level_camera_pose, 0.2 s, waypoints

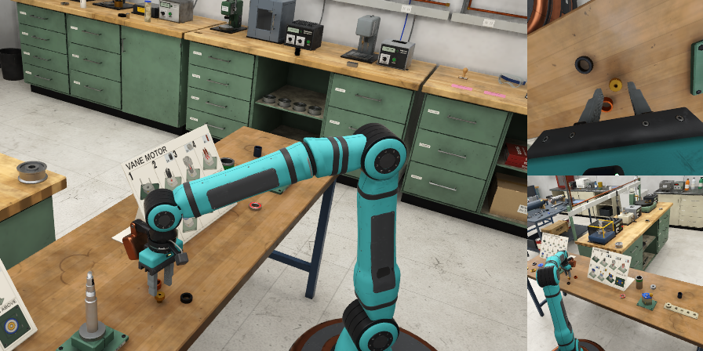R -171 872 1085, 0 100 0, -55 0 -83, 44. Camera 924, 5 44 90, 99 -11 0
R457718521500600500445500417044

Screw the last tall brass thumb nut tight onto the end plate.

R457719521
